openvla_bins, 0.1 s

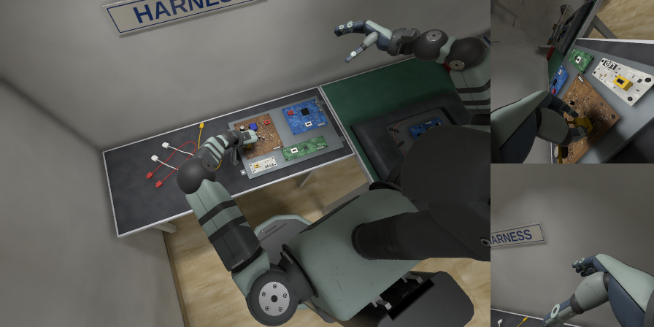R 272 -331 689, -87 28 40, -19 -95 25, 81, tips 13 -10 103, 18 89 104, 3 90 105, -11 90 102. L 17 -81 1034, -1 17 99, -91 41 -8, 11, tips 12 -23 105, 13 -55 106, 6 -38 54, -8 -35 48. Base. Camera 985, 1 -35 -94

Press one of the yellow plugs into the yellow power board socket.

128 128 128 128 128 128 255 128 128 128 128 128 128 128 128 128 128 128 128 128 128 128 128 128 128 50 128 127 128 128 128 128 128 128 131 128 129 129 128 128 128
